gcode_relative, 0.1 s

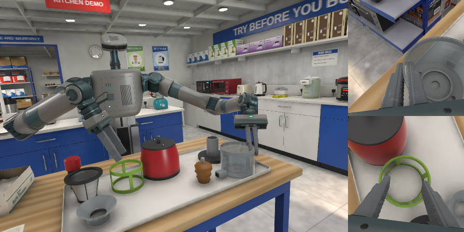R 669 -39 131, 12 42 -90, 96 -27 0, 61. L 792 450 92, 64 -39 -66, -52 -85 0, 9. Camera 1389 -41 390, -94 29 -19, 30 95 -7

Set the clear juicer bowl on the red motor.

T1 G91 G1 X0.0 Y-0.1 Z0.0
T2 G91 G1 X0.2 Y-0.2 Z2.9 A0.0 B0.0 C0.0 S0.0
